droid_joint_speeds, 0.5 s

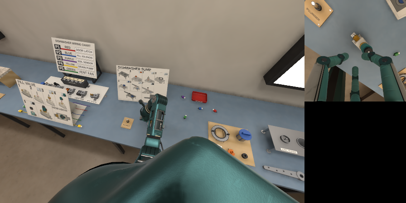R joints 59 20 88 36 -109 86, 336 -334 972, -2 -13 -99, -70 -70 11, 39, tips 0 -28 152, 24 14 152, -24 14 152. Torso joints 834. Base. Head -49 54. Camera 78 -54 1718, 38 -44 -81, -75 -66 0

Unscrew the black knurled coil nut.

[0.13, 0.31, -0.45, 0.05, 0.17, 0.24, 0.73, 0.000, 0.000, 0.000, 0.000, 0.000, 0.000, 0.000, 0.000, 0.000, 0.000, 0.000, 0.000, 0.000, 0.00, 0.00]
